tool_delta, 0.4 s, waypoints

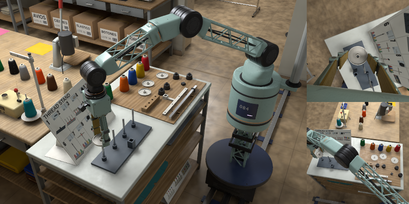R -246 987 1104, 0 100 0, -54 0 84, 82. Camera 1155, 0 58 81, 100 0 0

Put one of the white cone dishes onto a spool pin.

R500500543500500500490
